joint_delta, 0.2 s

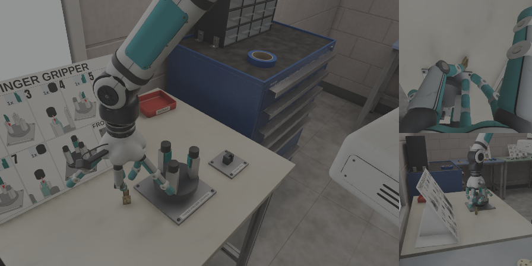R joints -39 61 84 0 35 76, 518 378 84, 0 0 -100, 80 -60 0, 23, tips 0 -19 146, 113 -37 129, 11 16 146, -12 16 147, -112 -36 130. Torso joints 841. Base. Camera 45 566 616, 61 -52 -60, -59 -80 9

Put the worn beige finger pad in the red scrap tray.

R498508496500496501501t500500500i501500500m501500500r500500500l498499499 B500500500
